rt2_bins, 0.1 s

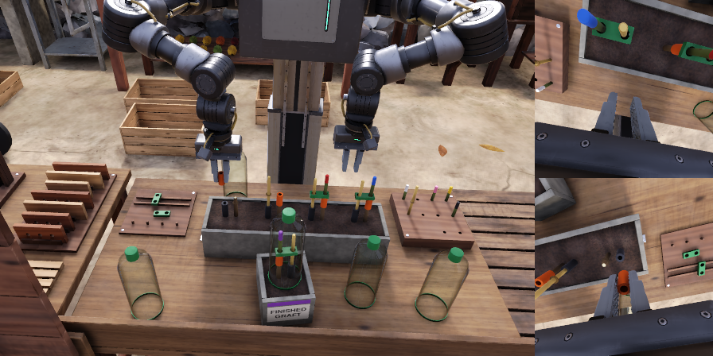R 502 -168 1012, 0 0 -100, 6 -100 0, 16. L 403 174 1005, -1 0 -100, 7 -100 0, 21. Base. Camera 1316 35 1689, -77 -8 -63, -11 99 2

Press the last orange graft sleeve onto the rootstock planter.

0 128 136 127 128 128 128 255 120 145 122 127 128 128 207 128 128 128
